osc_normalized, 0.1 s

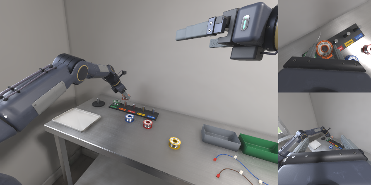R 344 -206 479, 70 70 -15, 69 -72 -8, 110. L 779 122 98, 43 -40 -81, -67 -74 1, 54. Camera 5 -155 468, 90 21 -38, 26 -96 8

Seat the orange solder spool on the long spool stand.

[0.000, 0.000, 0.000, 0.000, 0.000, 0.000, -1.00, 0.006, 0.004, -0.018, 0.000, 0.000, 0.000, 0.20]
